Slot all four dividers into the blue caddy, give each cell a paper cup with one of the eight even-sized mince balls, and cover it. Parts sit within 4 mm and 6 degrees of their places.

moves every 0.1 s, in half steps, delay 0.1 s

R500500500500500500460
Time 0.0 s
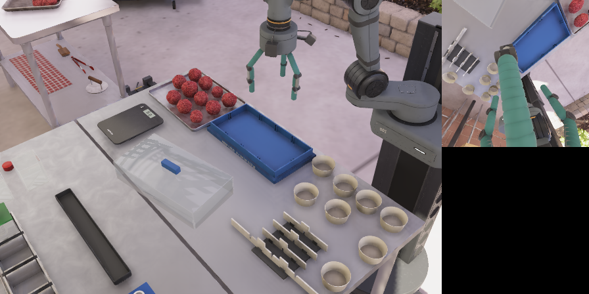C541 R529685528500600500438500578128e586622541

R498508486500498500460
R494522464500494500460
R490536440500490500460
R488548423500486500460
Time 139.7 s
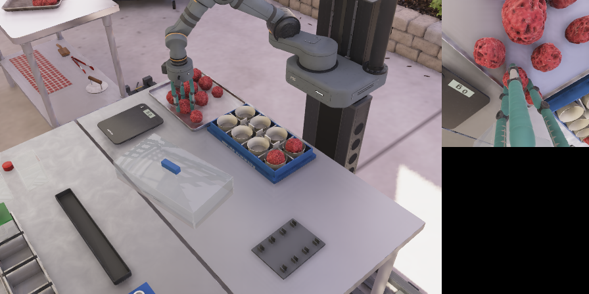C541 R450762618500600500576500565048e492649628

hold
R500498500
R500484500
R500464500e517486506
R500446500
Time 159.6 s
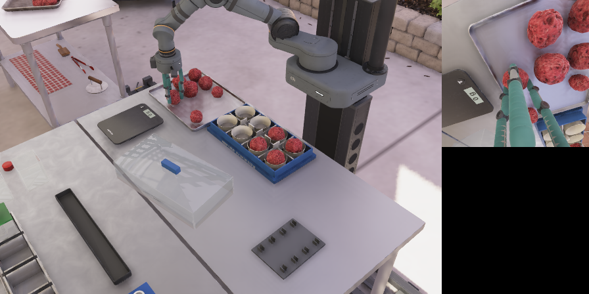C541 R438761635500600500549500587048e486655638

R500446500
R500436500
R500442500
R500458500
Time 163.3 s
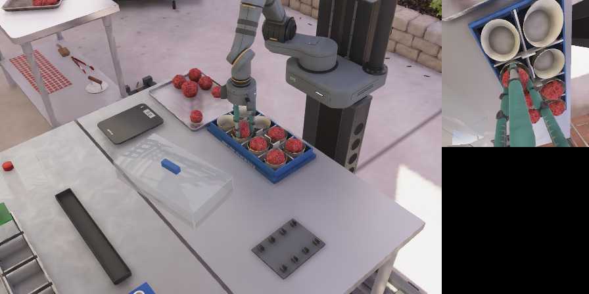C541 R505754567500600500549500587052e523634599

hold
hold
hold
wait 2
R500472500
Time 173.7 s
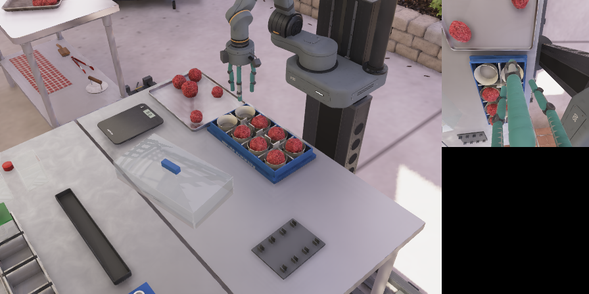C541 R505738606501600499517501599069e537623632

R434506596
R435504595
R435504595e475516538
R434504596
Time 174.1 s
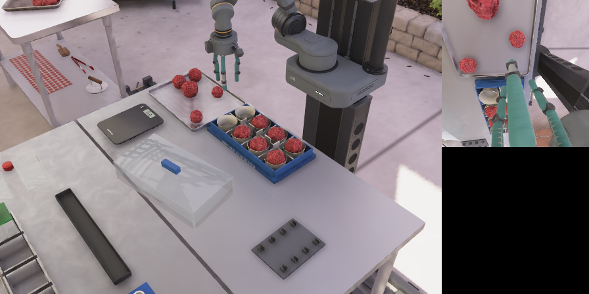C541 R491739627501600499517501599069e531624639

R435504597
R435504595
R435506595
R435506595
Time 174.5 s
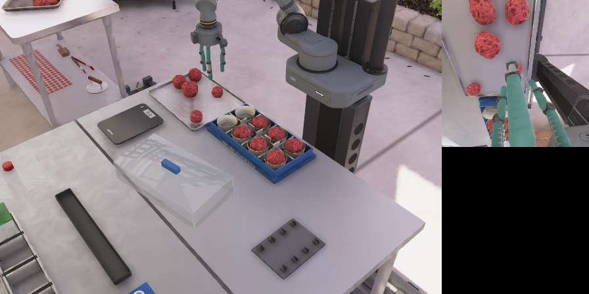C541 R477740648501600499517501599069e523629648

R435504595
R436506592
R440512585
R450520570
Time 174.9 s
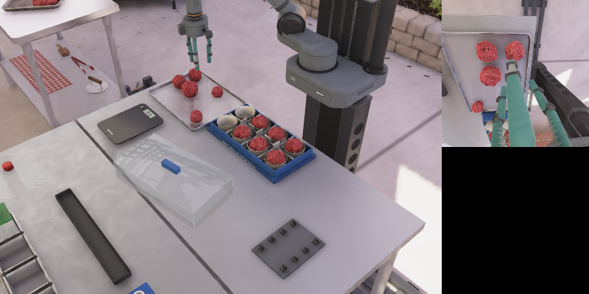C541 R464742668501600499517501599069e513636657

R471532545
R488542517
R496528501
R499510499
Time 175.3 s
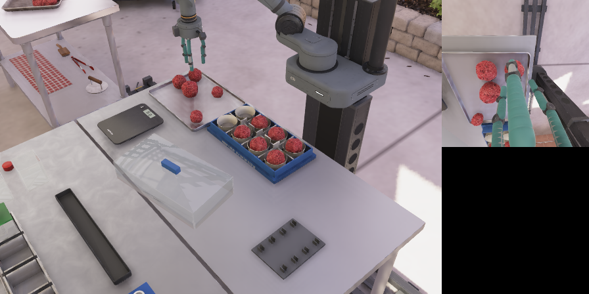C541 R458749676501600500517500599069e505643663

R500500500
hold
R500502500
R499516499
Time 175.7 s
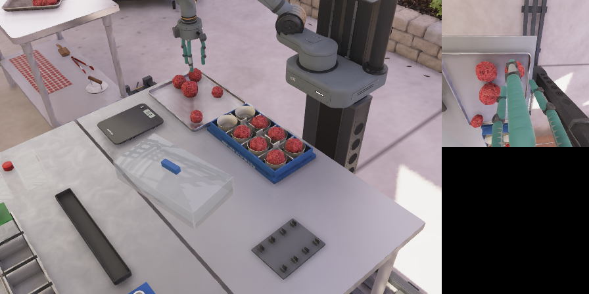C541 R458749676500600500517500599069e505643663

R499532499
R500540500
R500540500
R500540500
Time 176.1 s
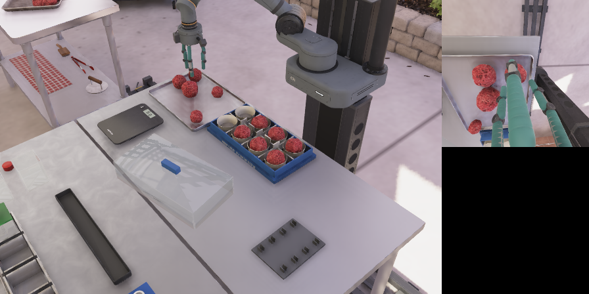C541 R458756676501600500517500599069e503646663

R499534499
R499520499
R500506500
hold
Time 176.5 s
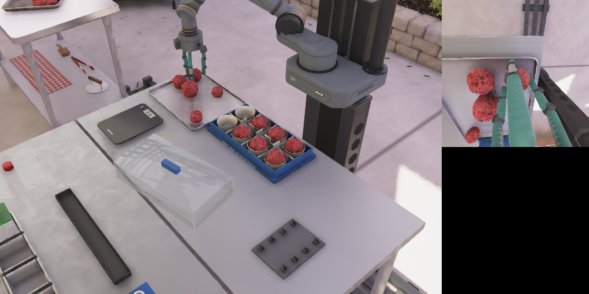C541 R458762676500600500517500599069e500649664

R500498500500500500478
hold
hold
hold
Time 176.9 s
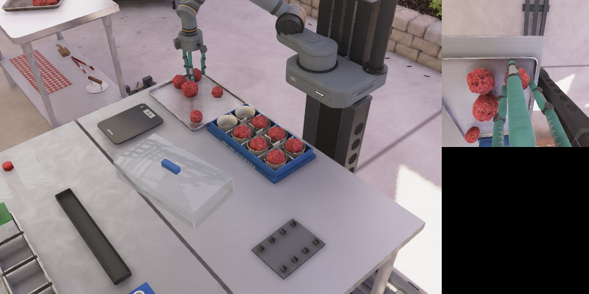C541 R458762676500600500517500599060e500649664

hold
hold
R500498500
R500484500
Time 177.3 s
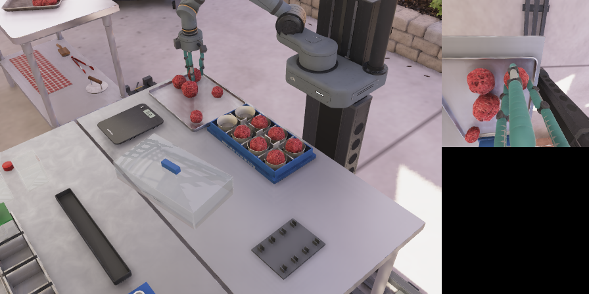C541 R458762676500600500517500599048e500649664

R500464500
R500446500
R500436500
R500442500
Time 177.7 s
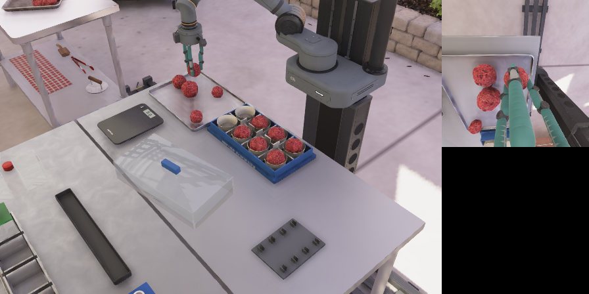C541 R458753676500600500517500599048e503646663

R500458500
R500478500
hold
hold
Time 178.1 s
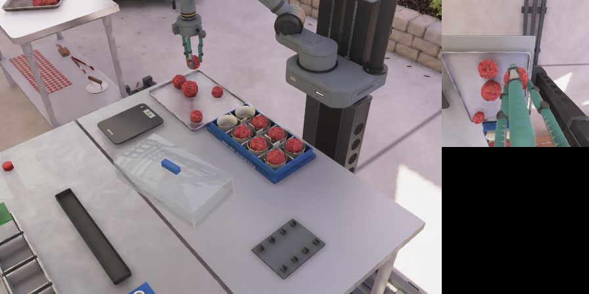C541 R458745676500600500517500599048e506641662

R500500500
R501496499
R506480486
R512466466
R523474434
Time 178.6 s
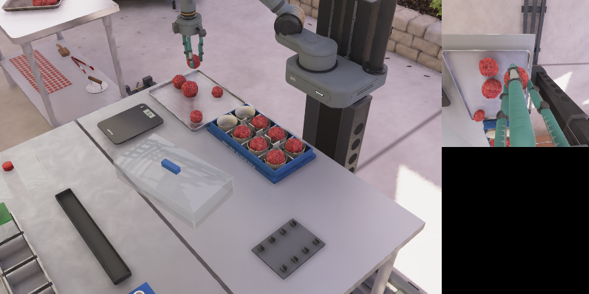C541 R459743674500600500517500599048e507640661

R535492409
R539502399e529478455
R541502398
R541500398
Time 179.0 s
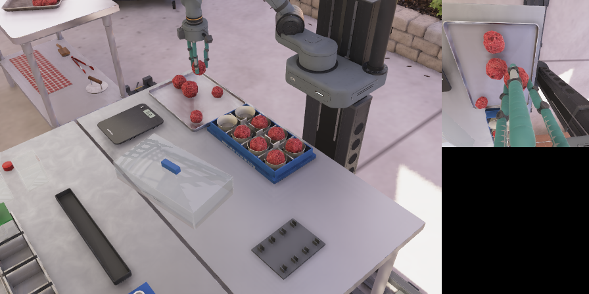C541 R466741654500600501517499599048e513634652

R539500396
R539502396
R539502396
R539502399
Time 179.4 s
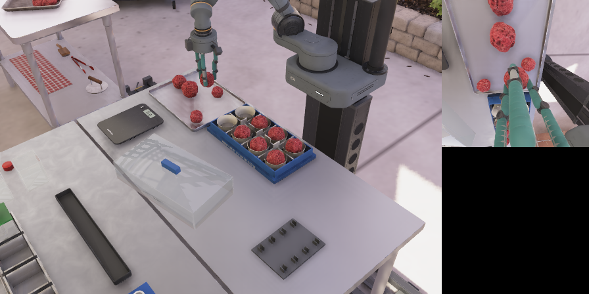C541 R474741631500600501517499599048e518630641

R539502399
R538500398
R539500396
R539502396
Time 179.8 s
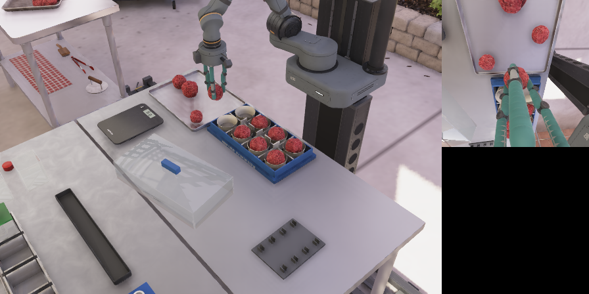C541 R483741608500600501517500599048e520628629

R538504400
R533506413e504508455
R529512429
R517526459
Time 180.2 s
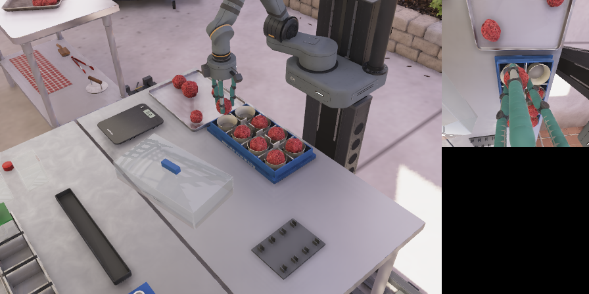C541 R490743588500600501517499599048e521628617

R506540483
R500546497
R499542501
R500524503
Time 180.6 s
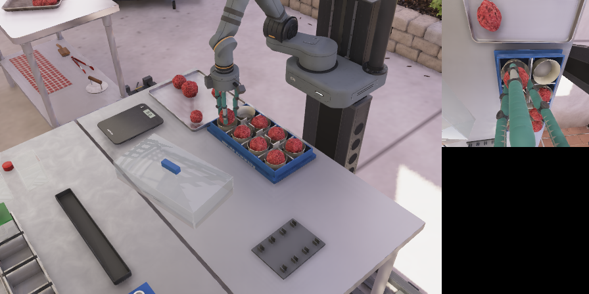C541 R492752584500600500517500599048e518632610

hold
hold
hold
R500500500
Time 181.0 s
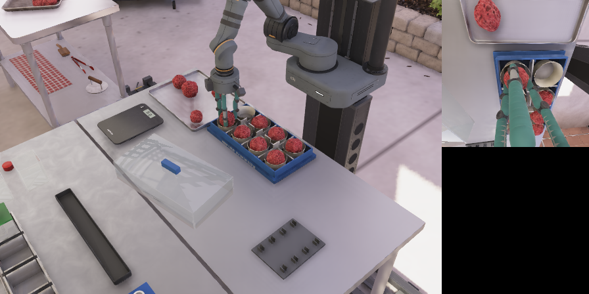C541 R492754584500600500517500599048e517633609

hold
R500500503
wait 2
R500500500500500500518
hold
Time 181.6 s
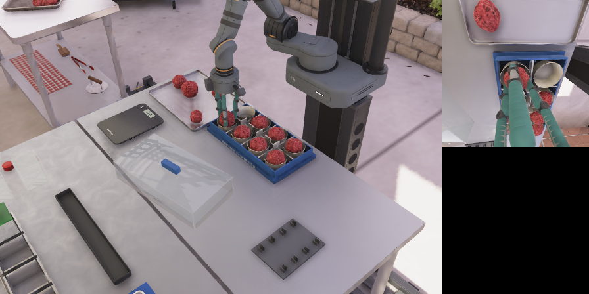C541 R492754584500600500517500599048e517633610

hold
hold
hold
hold
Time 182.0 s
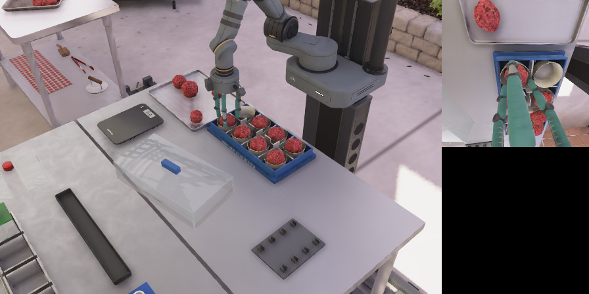C541 R492754584500600500517500599066e517633610

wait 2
R500474500
R499446501
R490428515
R479428533500500500503
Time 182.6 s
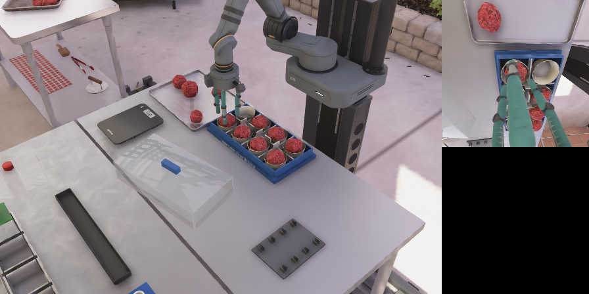C541 R492748584500600500517500599066e519630612

R462454558
R449486579
R441504589
R441506589
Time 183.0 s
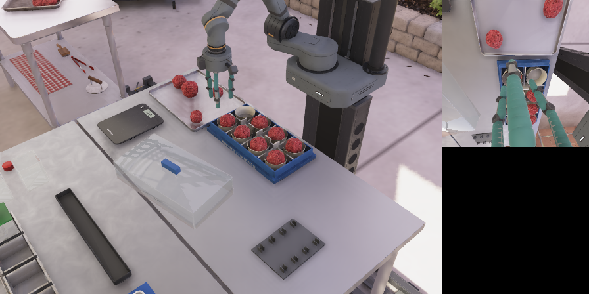C541 R484738596500600499517501599069e522627622

R444506589
R443504588
R443504588
R443506588
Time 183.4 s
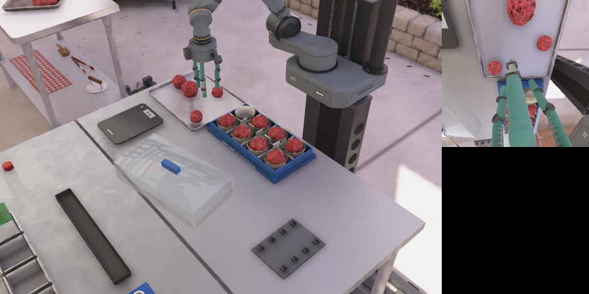C541 R470739618501600499517501599069e514630633

R444506586e469526543
R443504588
R443504588
R444506586
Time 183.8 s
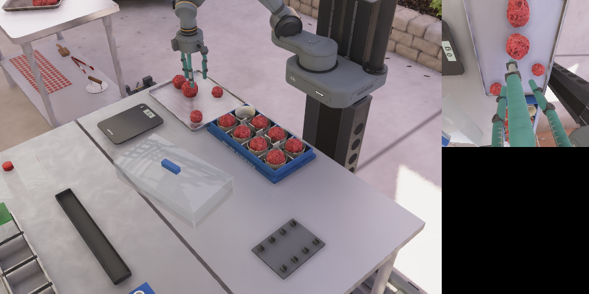C541 R460740635501600499517500599069e508635640

R444506586
R446506585
R450512575
R459522561
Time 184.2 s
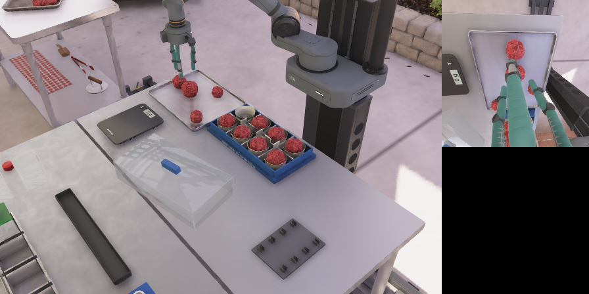C541 R448741655501600499517501599069e499642649

R475534535
R490540515
R499526501
R500508497
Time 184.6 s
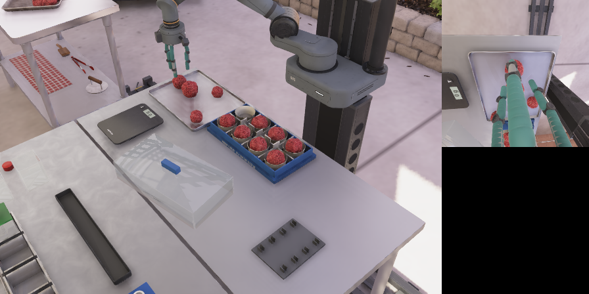C541 R442748664501600500517500599069e493649654

R499500499
hold
R500502500
R500516500
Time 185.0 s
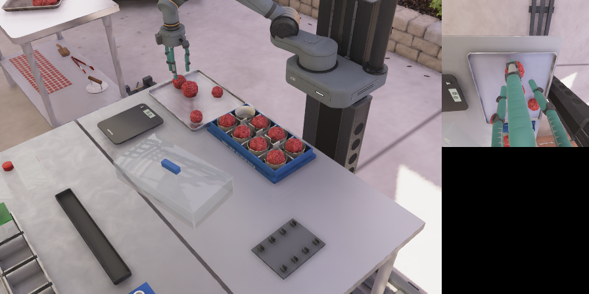C541 R442749664500600500517500599069e493649654

R501532499
R500540500
R499540499
R499538499
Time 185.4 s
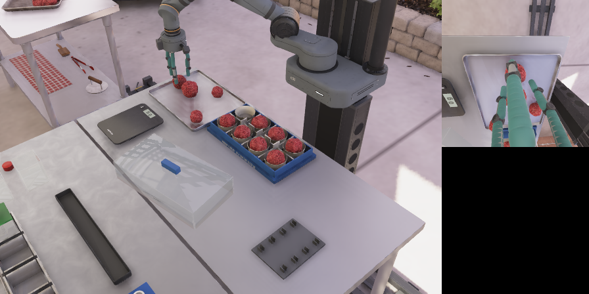C541 R442756664501600500517500599069e491652654

R500534500
R500520500
hold
hold
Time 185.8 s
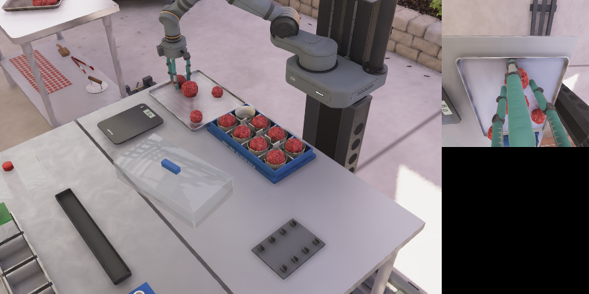C541 R441762663500600500517500599069e489655654

R500498500500500500479
hold
hold
hold
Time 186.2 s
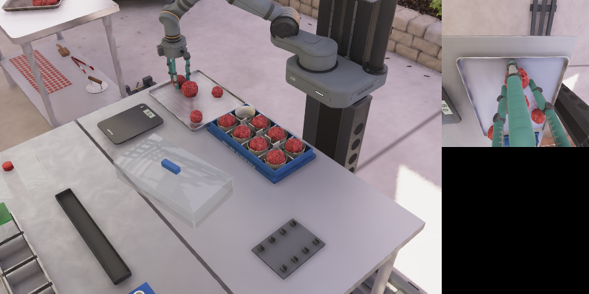C541 R442762663500600500517500599061e489655654

hold
R500500500500500500496
hold
hold
